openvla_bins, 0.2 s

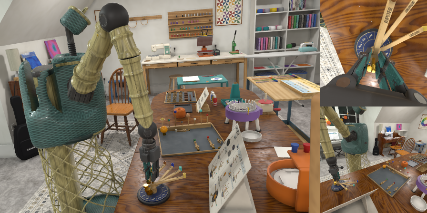R -38 320 1215, 8 95 32, 88 9 -47, 21. Base. Camera 1560, -8 -94 -32

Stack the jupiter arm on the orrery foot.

129 138 131 128 128 128 1 128 128 128
